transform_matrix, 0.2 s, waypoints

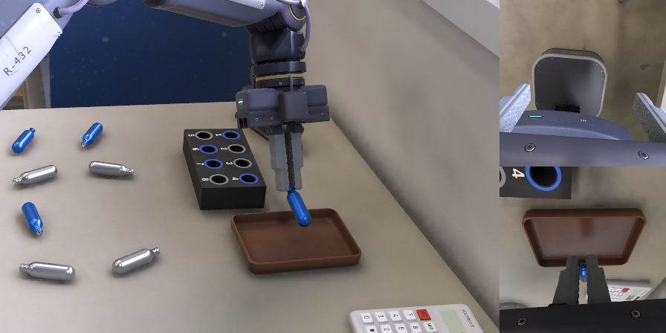R 291 -679 78, -49 -8 -87, 17 -99 0, 8. L 372 -61 212, 0 0 -100, 0 -100 0, 110. Camera -558 -408 609, 84 -21 -50, -19 -98 10
right matrix: 0.857 0.168 -0.487 0.291 0.146 -0.986 -0.083 -0.679 -0.494 0.000 -0.869 0.078; gripper: 0.008
left matrix: 1.000 0.000 -0.002 0.372 0.000 -1.000 0.002 -0.061 -0.002 -0.002 -1.000 0.212; gripper: 0.110

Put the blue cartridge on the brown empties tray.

right matrix: 0.804 0.176 -0.568 0.283 0.144 -0.984 -0.102 -0.685 -0.577 0.000 -0.816 0.070; gripper: 0.000
left matrix: 1.000 0.000 -0.001 0.372 0.000 -1.000 0.001 -0.061 -0.001 -0.001 -1.000 0.212
